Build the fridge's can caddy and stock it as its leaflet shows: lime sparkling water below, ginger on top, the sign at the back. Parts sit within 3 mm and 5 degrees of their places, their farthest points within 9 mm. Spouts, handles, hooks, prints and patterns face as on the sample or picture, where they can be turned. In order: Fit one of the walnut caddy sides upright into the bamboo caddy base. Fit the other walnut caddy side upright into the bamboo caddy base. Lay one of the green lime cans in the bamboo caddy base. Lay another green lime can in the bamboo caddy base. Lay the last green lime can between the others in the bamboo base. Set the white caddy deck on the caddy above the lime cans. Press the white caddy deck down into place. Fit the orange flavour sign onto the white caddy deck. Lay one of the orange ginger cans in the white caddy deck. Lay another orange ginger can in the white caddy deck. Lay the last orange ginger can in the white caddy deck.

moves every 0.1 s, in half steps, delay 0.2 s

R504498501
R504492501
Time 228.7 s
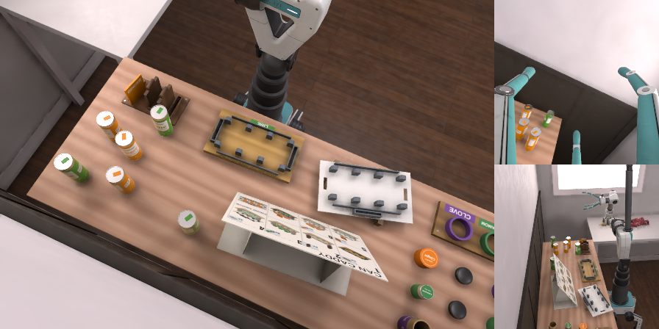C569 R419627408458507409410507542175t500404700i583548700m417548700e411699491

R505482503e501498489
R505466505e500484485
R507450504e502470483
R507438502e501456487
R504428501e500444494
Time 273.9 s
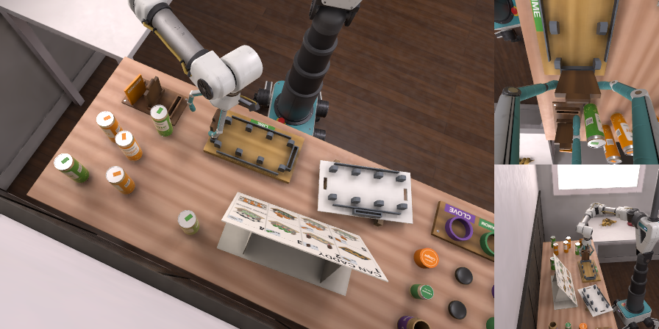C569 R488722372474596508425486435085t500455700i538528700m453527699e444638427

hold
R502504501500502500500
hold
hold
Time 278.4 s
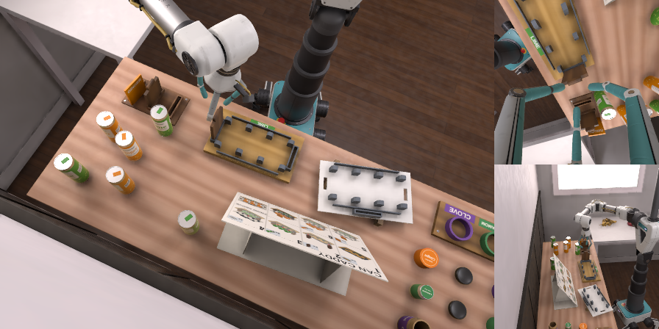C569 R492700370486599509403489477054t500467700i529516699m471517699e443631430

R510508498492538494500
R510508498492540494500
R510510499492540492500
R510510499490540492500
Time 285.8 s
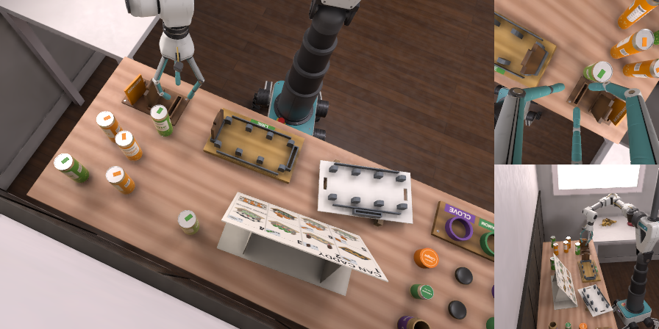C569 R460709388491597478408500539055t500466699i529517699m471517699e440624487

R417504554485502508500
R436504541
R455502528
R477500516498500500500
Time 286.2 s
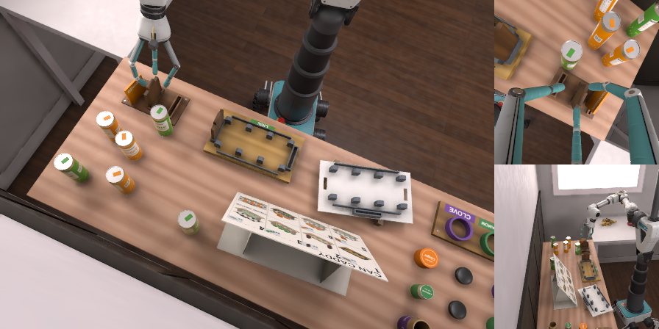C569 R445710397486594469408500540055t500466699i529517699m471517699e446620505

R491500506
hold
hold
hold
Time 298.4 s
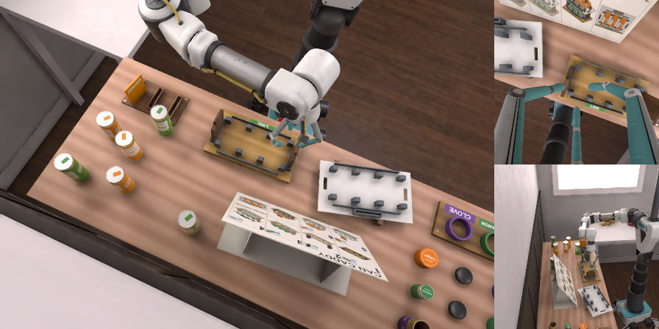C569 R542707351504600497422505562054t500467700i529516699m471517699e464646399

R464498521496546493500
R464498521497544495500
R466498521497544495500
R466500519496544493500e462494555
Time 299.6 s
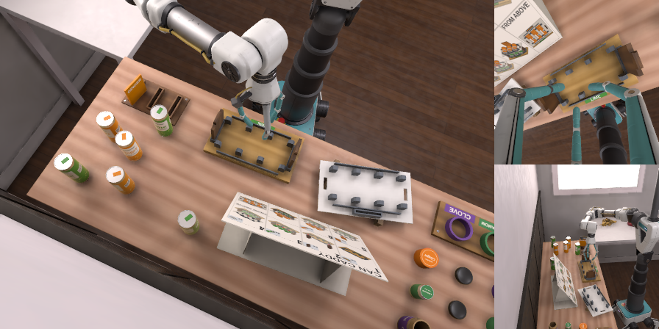C569 R523707359510598484490517598054t500467700i529516699m471517699e446645425

R468498514496544493500
R468498514496544493500
R468498514496546493500
R468498512496546493500
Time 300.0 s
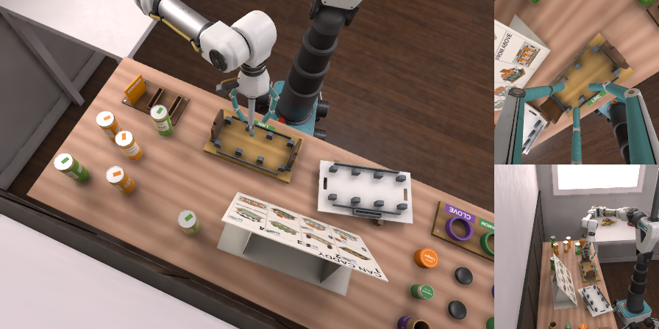C569 R517707361509597479517519597054t500467700i529516699m471517699e443644433

R468498510496544493500
R468496510497544495500
R468496510497544495500
R468498510496546493500
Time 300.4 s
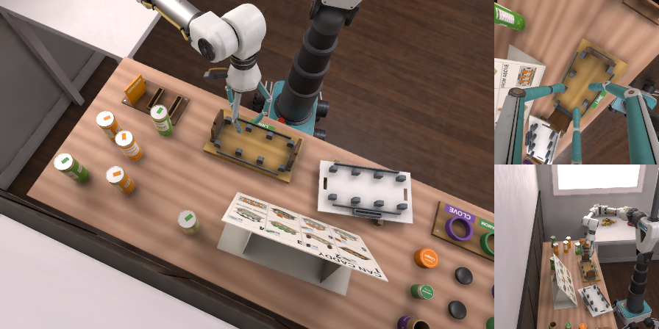C569 R510707362506596474547520586054t500467700i529516699m471517699e441642440

R467498508496546493500
R467496508496546493500
R467496506497544495500
R467496508497544495500
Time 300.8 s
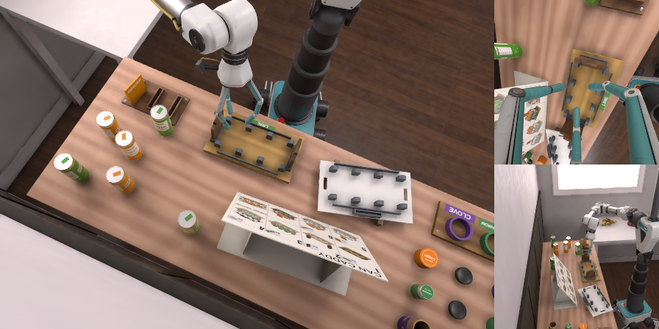C569 R504707363503596471567519572054t500467700i529516699m471517699e439641447

R467496506496544493500
R467496506496544493500
R464496505496546493500
R464496505497546495500
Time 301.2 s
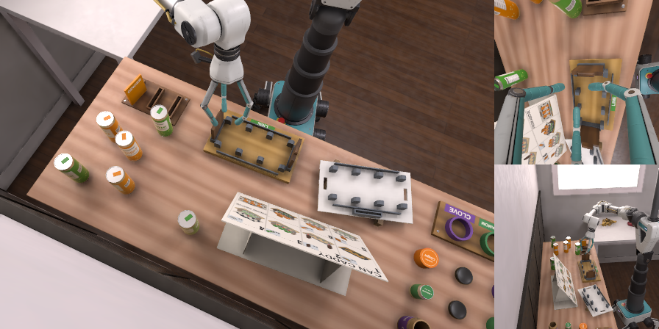C569 R498706364499595469584517551054t500467700i529516699m471517699e438639452

R464496505497546495500
R464496505497544495500
R464496505496544493500
R462496503496544493500
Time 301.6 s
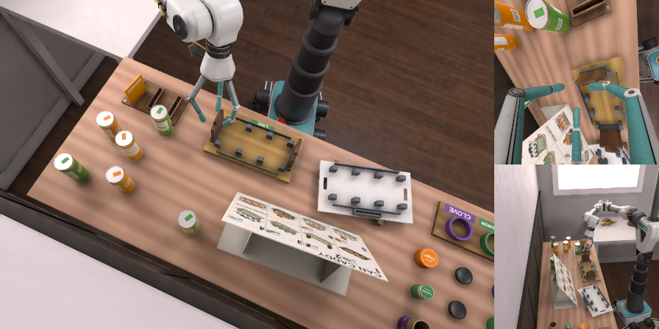C569 R491706365494595468596514525054t500467700i529516699m471517699e438637456

R462494503496544493500
R462494503496546493500
R460494504497546495500
R460496504497546495500
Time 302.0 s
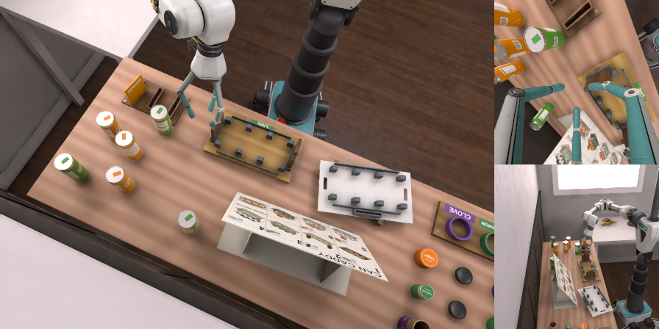C569 R483706365490594468599510499054t500467700i529516699m471517699e437635459

R460496504497544495500
R457496502496544493500
R451494504494544493500
R444494506495544495500
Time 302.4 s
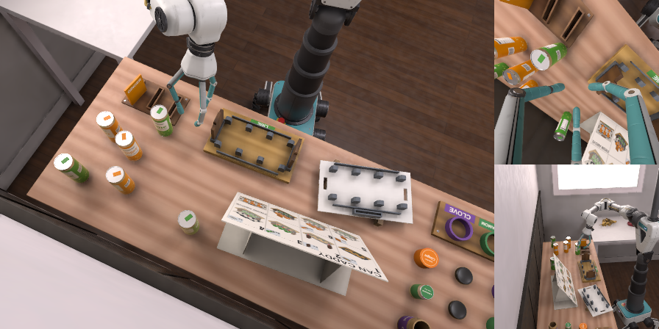C569 R476705366485594469596506471054t500467700i529516699m471517699e437634462

R436494510497540495500
R433494513497534495500
R439494513497524497500
R453496512500514498500
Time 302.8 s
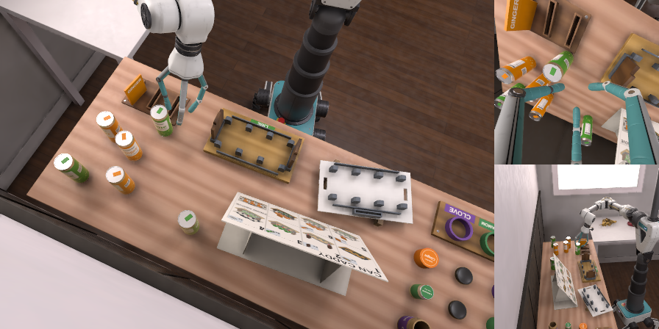C569 R465705367481594471585501448054t500467700i529516699m471517699e437632466

R473496509500506500500
hold
hold
hold
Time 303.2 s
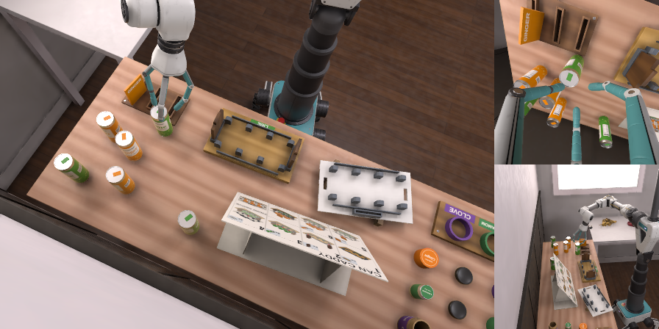C569 R457705368480594472581500441054t500467700i529516699m471517699e437629470

hold
hold
Rt500483501i490494500m510494500
hold
Rt500484500i491495500m510495500
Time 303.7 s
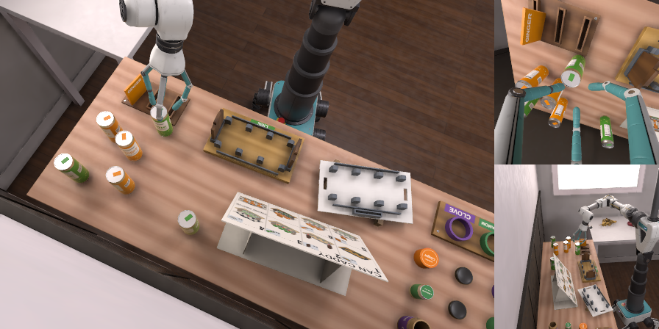C569 R456704368480594472581500441054t500462700i526515699m473515699e437629470

Rt500489499
Rt500493499
hold
hold
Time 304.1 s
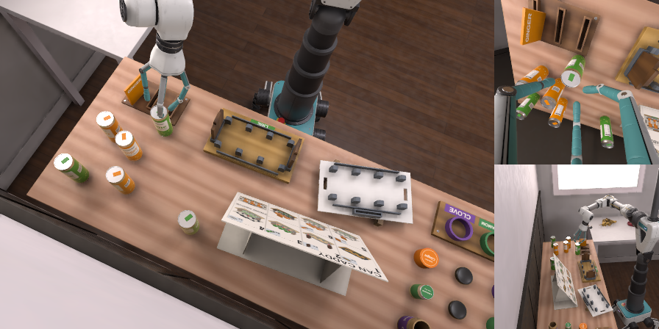C569 R457704368480594472581500441053t500443700i518510699m483510699e437629470

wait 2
R502516501
R502536501
R502562501
R502576501
R504586501500498500500
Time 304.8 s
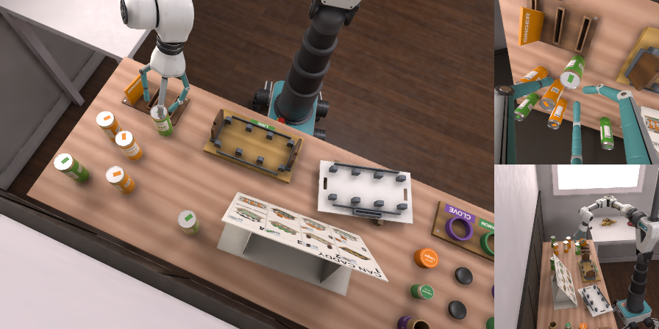C569 R456708368480594472581500441053t500442699i518510699m483510699e437630469

R505586503
R502572501
R502552501
R502528501
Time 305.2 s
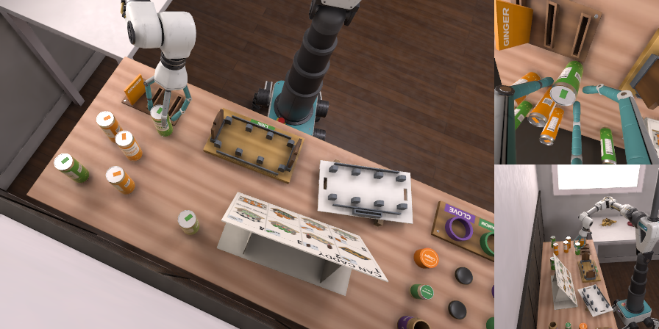C569 R457723368480594472581500441053t500442699i518510699m483510699e437634467

hold
hold
hold
Rt500507500i496498501m504497501
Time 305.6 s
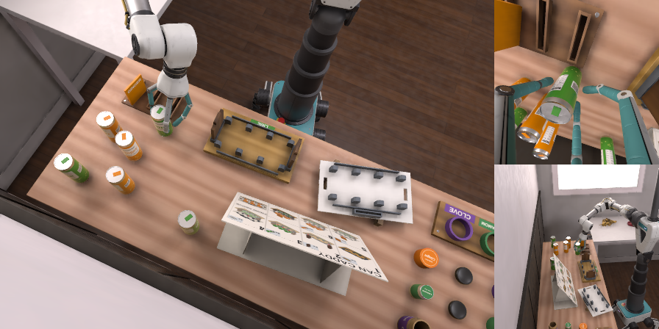C569 R457729368480594472581500441053t500442699i518510699m483510699e437635467

Ri490494497m510494497
Ri490494497m510494497
Rt500503500i490494496m510494496
Ri490495496m509494496
Rt500504500i491494496m509493496
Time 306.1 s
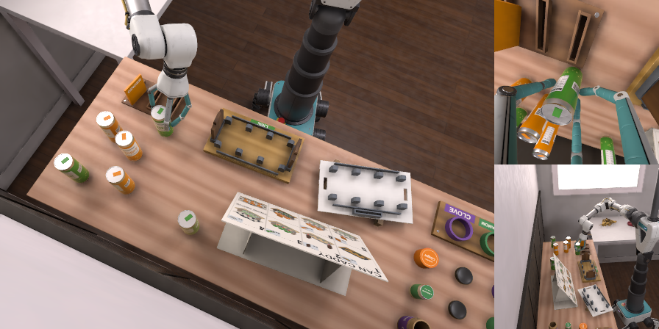C569 R457729368480594472581500441036t500448699i509505697m491506698e437635467

Rt500506500i491493496m508493496
Rt500508500i492493496m508493496
Rt500511500i492492496m508492496
hold
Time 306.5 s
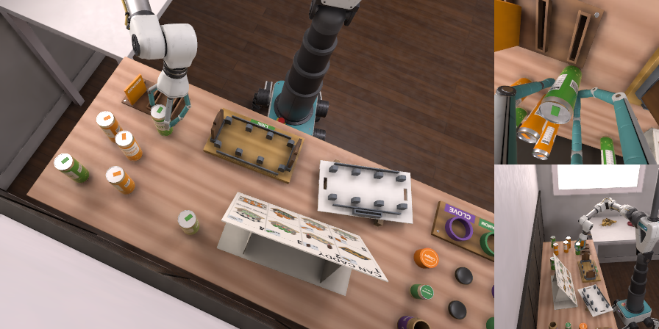C569 R457729368480594472581500441031t500446700i505503696m495503696e437635467

hold
R502482501
R502464501
R507440502501494504500
